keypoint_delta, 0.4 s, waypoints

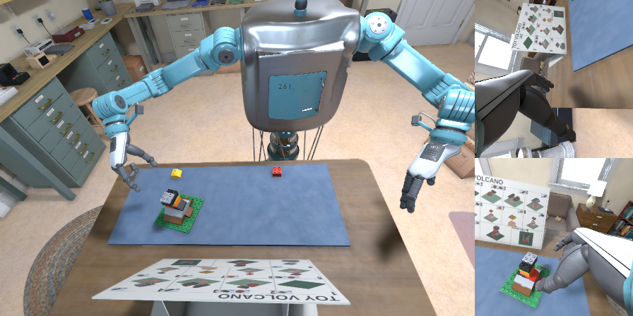R -317 505 416, 49 86 -16, -30 0 -95, 53, tips 15 0 124, 15 93 126, 6 44 74. L 420 529 327, 20 94 -28, 81 0 58, 96, tips 15 12 123, 21 -106 124, 4 -106 125. Base. Camera 685, -6 73 68, 100 9 0

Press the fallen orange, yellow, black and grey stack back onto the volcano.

R500492503490505500493506508t500500500i500500500m500500500 L500500500 B500500500
